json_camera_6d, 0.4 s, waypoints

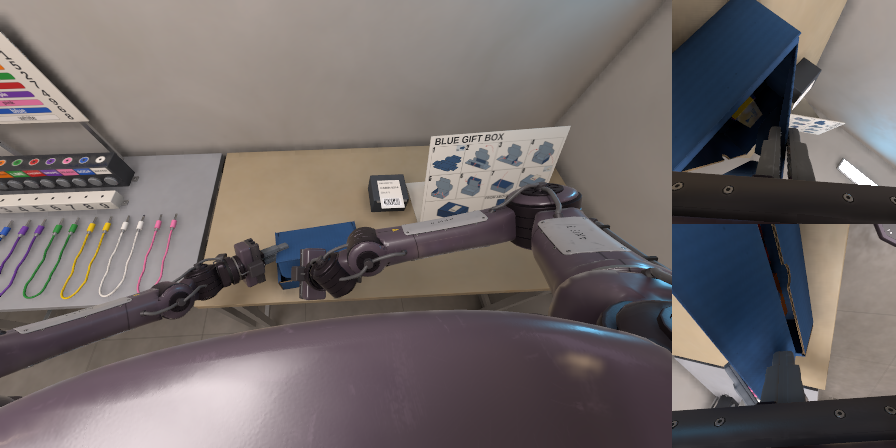R -98 127 664, -47 15 87, 0 99 -17, 0. L -144 70 705, 78 -31 55, -5 -90 -43, 6. Base. Camera 773, 0 -49 -87
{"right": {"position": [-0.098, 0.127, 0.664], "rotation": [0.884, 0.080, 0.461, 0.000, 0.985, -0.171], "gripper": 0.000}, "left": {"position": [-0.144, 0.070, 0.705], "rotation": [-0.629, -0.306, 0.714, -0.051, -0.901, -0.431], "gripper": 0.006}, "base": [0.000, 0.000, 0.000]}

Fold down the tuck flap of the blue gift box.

{"right": {"position": [-0.097, 0.129, 0.675], "rotation": [0.887, 0.082, 0.454, -0.002, 0.985, -0.173], "gripper": 0.000}, "left": {"position": [-0.143, 0.074, 0.705], "rotation": [-0.623, -0.320, 0.713, -0.059, -0.890, -0.451], "gripper": 0.000}, "base": [0.000, 0.000, 0.000]}
